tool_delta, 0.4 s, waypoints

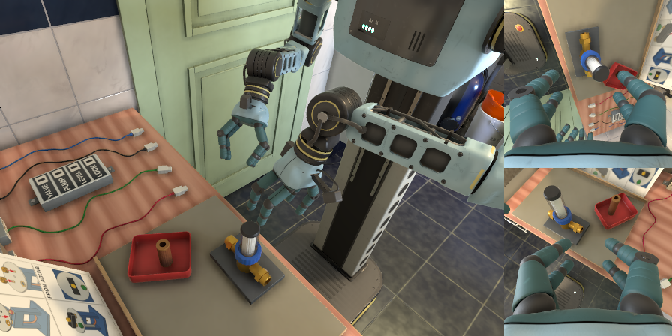R 3 497 568, -22 72 -66, -95 0 32, 46, tips 18 -31 131, 19 31 131, -19 31 131, -19 -31 131. L 80 477 407, -29 96 -6, -81 -28 -51, 81, tips 18 48 131, 19 -48 131, -19 -48 131, -19 48 131. Base. Camera 688, 4 68 73, 100 -7 0

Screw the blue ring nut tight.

done
